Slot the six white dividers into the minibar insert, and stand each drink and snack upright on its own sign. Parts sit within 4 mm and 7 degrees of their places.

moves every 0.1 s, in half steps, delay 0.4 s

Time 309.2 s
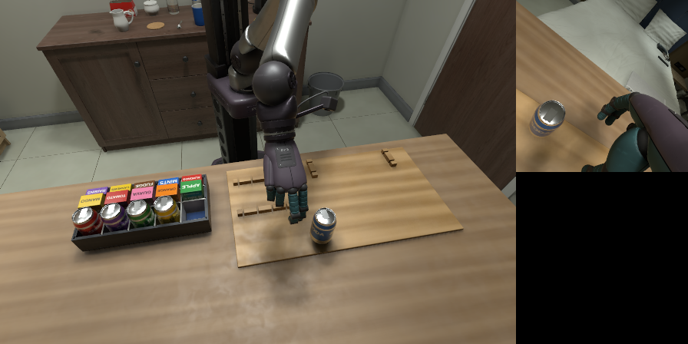C548 R516617336500600501517501402066t515507624i523587626m507587625r490540566l479539560e527543446

R504510500
hold
hold
hold
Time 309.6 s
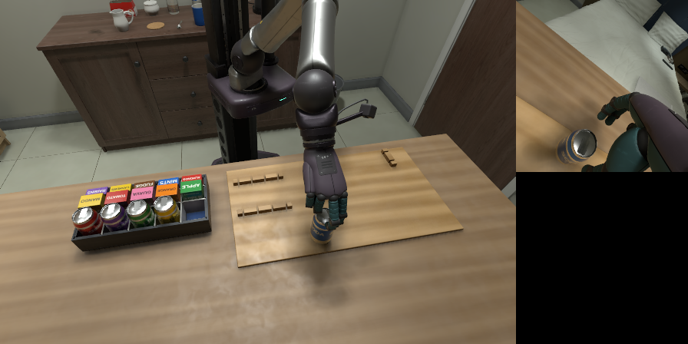C548 R532621334500600501518501402066t515507624i523587626m507587625r490540566l479539560e535548446

hold
hold
hold
R496500500
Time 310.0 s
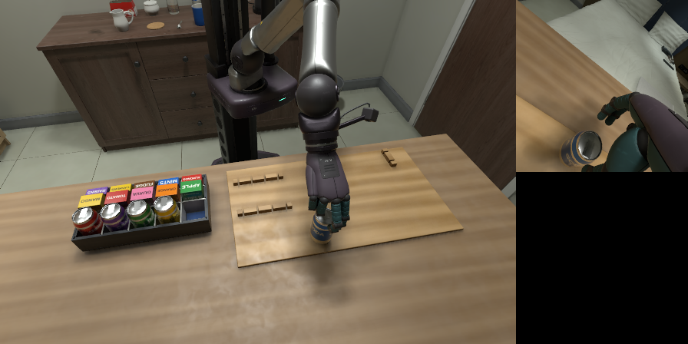C548 R533622334500600501518500402066t515507624i523587626m507587625r490540566l479539560e535548446

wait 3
R499514503498502501500t500505500i500497500m500495500
R499530503
R499536503i500497500m500495500
R498528501t500504500i500496500m500495500
